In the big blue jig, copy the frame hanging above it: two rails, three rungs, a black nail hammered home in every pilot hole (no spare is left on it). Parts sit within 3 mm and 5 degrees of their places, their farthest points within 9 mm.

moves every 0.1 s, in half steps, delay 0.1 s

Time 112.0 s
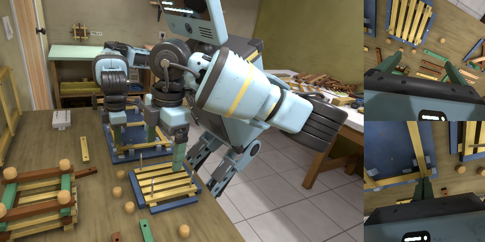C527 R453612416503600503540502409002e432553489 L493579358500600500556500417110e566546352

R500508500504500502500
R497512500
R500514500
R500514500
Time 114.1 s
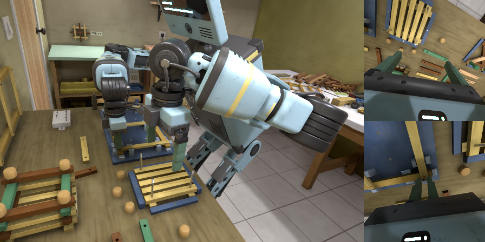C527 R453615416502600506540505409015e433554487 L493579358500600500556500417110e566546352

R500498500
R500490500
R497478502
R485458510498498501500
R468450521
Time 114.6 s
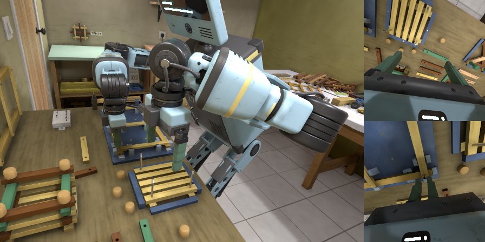C527 R452611417501600506541505409015e432552489 L493579358500600500556500417110e566546352

R441466538
R421490551
R412502556497502500500
R412506556
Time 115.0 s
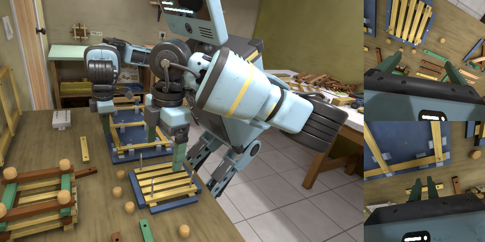C527 R436606426501600504541503409015e425550501 L493579358500600500556500417110e566546352

R412508556
R410508557e477504561
R412508556498500501500e479504560
R412506556e482506557
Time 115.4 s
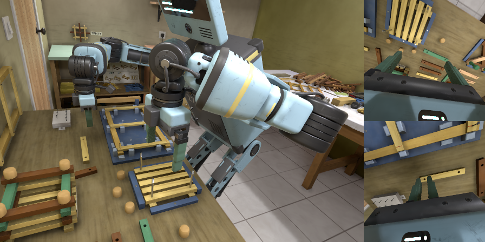C527 R417608438501600503540502409015e420552514 L493579358500600500556500417110e566546352

R413508557498500501500e486506552
R413508557498500501500
R412506556
R412506556497500500500
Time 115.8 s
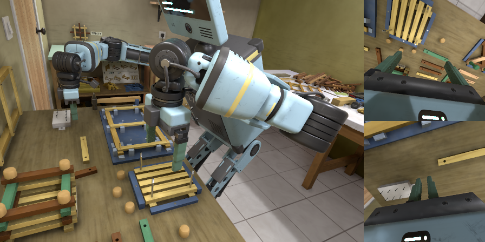C527 R398609450501600502541501409015e417554524 L493579358500600500556500417110e566546352

R412508556
R416508555
R425506549498500501500
R434504542
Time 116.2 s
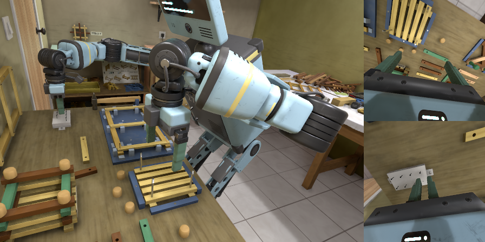C527 R380611462501600500541500409015e416556530 L493579358500600500556500417110e566546352

R452504529
R471502518
R486502508
hold
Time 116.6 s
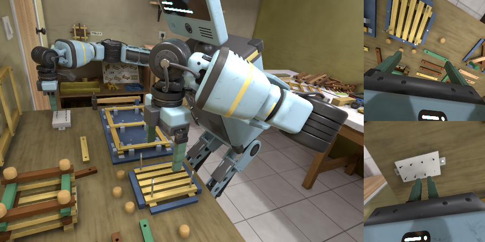C527 R373611467501600500541499409015e416557531 L493579358500600500556500417110e566546352

hold
hold
B497501500
B491503500
B487504500
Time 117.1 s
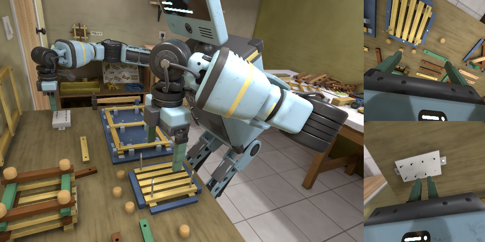C527 R374612467501600500541500409015e418557531 L494579359500600500556500417110e568546352

hold
hold
hold
hold
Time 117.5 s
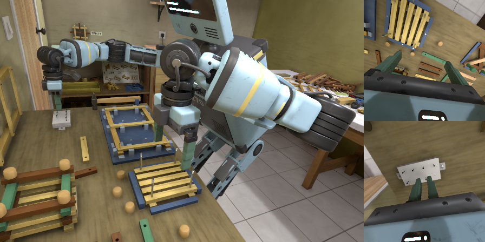C527 R376612468500600500541500409015e420557532 L496579359500600500556500417110e570546353

hold
hold
hold
hold
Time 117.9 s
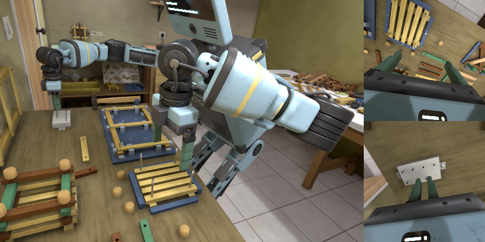C527 R376611468500600500541500409015e420557532 L496579359500600500556500417110e570546353

R489506495
R480510490
R481520491
R489524495
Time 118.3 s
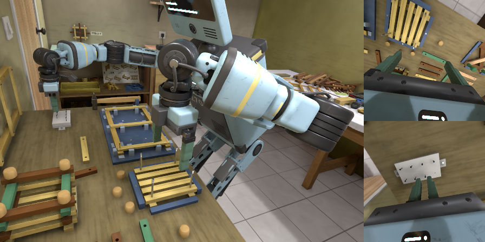C527 R373614466501600500541500409015e420559528 L496579359500600500556500417110e570546353

R496516501
R500506500
R500500500
hold
hold
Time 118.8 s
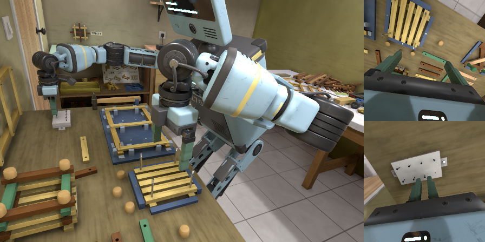C527 R373616466500600500541500409015e420560527 L496579359500600500556500417110e570546353

R498510497
R498520494
R499524496
R499522498
R500514500
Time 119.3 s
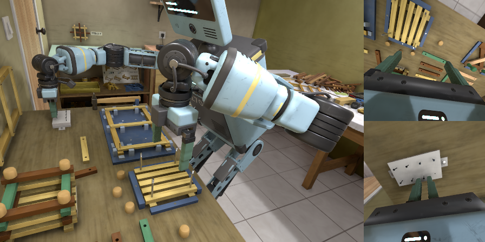C527 R372620465500600500541500409015e420562526 L496579359500600500556500417110e570546353

hold
hold
R500500500500500500485
hold
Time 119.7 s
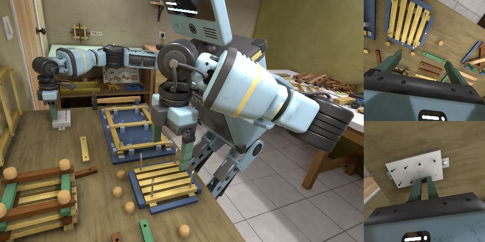C527 R372621465500600500541500409008e420562526 L496579359500600500556500417110e570546353

hold
hold
R500498500
R500486500
R502468499
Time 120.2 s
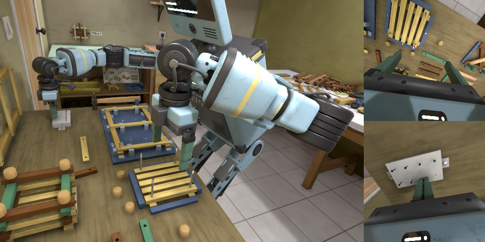C527 R372621465501600500541500409002e420562526 L496579359500600500556500417110e570546353

R512448496
R527440493
R556452485
R583472478
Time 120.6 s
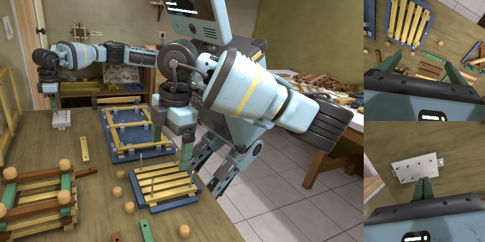C527 R377610464500600500541500409002e420556529 L496579359500600500556500417110e570546353

R596488476500500497500
R599494473
R601498472e500488507
R601498472
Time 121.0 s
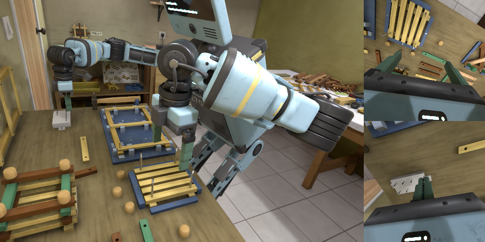C527 R397607459501600500541500409002e420554533 L496579359500600500556500417110e570546353

R602498474
R601496472
R601498472500500497500
R601498472
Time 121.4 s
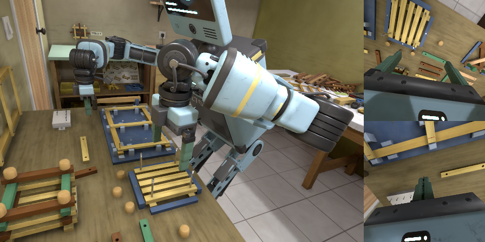C527 R419607453501600500541499409002e420553530 L496579359500600500556500417110e570546353

R601498472
R599500473e510484459
R599500473502500499500e512484452
R599500473
